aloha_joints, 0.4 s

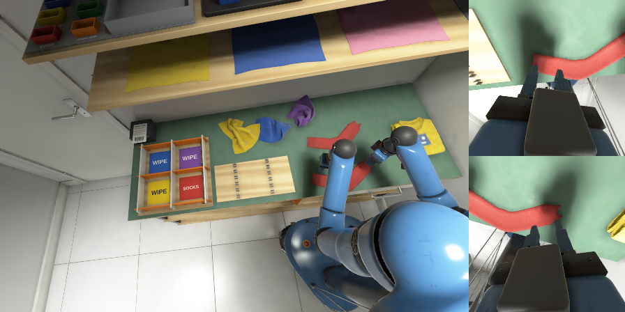R joints -20 0 114 0 -114 -12, 400 -100 98, 0 0 -100, 53 -85 0, 35. L joints -19 -3 117 0 -114 1, 386 107 97, 0 0 -100, -32 -95 0, 36. Torso joints 706. Base. Camera 112 444 1044, 39 6 -92, -11 -99 -11
[-0.340, -0.053, 2.040, 0.002, -1.982, 0.012, 0.38, -0.350, -0.006, 1.993, -0.003, -1.985, -0.214, 0.37, 0.706, 0.000, 0.000, 0.000]

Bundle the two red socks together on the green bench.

[-0.347, -0.091, 2.021, 0.002, -1.924, 0.009, 0.38, -0.370, -0.027, 1.953, -0.003, -1.925, -0.194, 0.37, 0.706, 0.000, 0.000, 0.000]
